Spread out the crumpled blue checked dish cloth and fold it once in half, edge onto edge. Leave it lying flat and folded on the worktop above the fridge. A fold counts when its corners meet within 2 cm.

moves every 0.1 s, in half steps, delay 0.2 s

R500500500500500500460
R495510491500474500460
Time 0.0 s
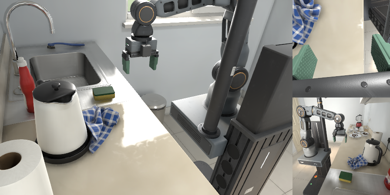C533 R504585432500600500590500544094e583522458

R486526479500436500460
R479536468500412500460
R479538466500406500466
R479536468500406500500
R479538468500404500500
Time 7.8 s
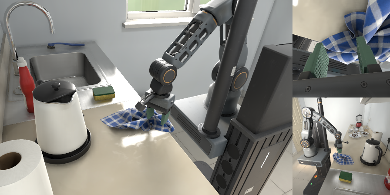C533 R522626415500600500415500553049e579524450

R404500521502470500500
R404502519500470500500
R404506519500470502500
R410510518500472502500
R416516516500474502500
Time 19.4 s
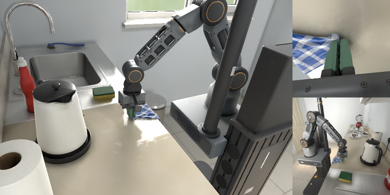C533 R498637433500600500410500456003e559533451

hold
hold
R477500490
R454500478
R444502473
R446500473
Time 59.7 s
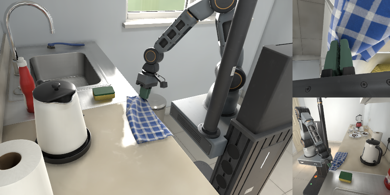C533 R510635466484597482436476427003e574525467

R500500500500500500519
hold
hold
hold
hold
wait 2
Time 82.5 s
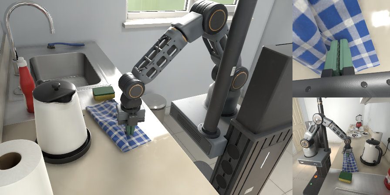C533 R498638408500600500596500529002e557537440

R504474502
R504484500
hold
hold
hold
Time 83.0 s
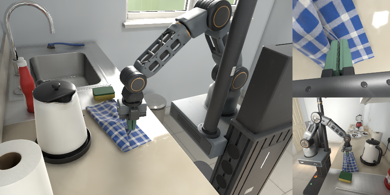C533 R499632409500600500596500529002e560534442

R500500502500500500495
hold
hold
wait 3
R494470497500510500500
R488440495500518500500
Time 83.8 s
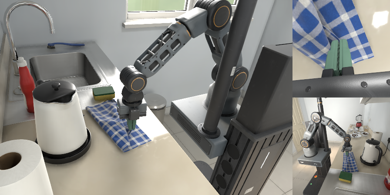C533 R499632409500600500596500529001e560534442

R480432494500520500500
R474444494500520500500
R467456491500518500500
R461466488500516500500
R457472488500514500500
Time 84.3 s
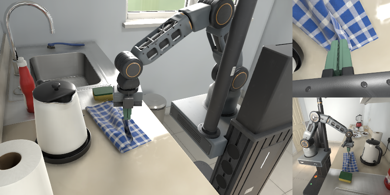C533 R494618407500600500599500513001e562533443

R455474486500514500500
R455472486500514500500
R459474488500512500500
R474484494500508500500
hold
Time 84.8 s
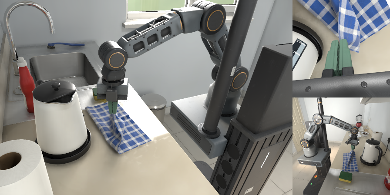C533 R482610404500600500600500500001e556538441

hold
hold
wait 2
R524510500500504502500
R550522501500508502500
R562524500500510500500
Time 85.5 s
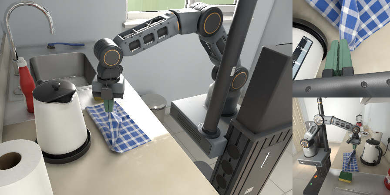C533 R480609403500600500600500498001e554540440

R560526500500512500500
R554528499500510500500
R552528499498508500500
R547528496498508500500
R543530496500508500500
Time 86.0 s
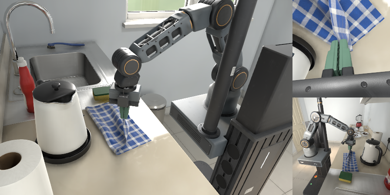C533 R495616403499600500599501489001e563533442

R541532496500508500500
R541532496500506498500
R539530496500506498500
R535528495500506500500
R520518498
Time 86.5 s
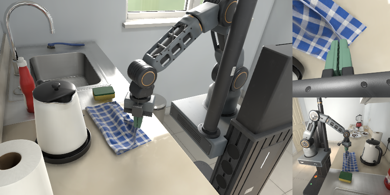C533 R506624402499600500598500482001e567531441

R508506501500502500500
hold
hold
R508506497
R515512493
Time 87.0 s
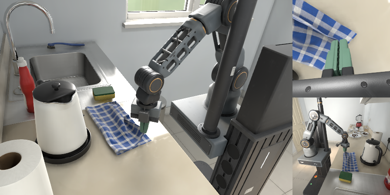C533 R511628402499600500598501479001e568530441

R519512490
R519512492
R519514492
R519512492
R513508495
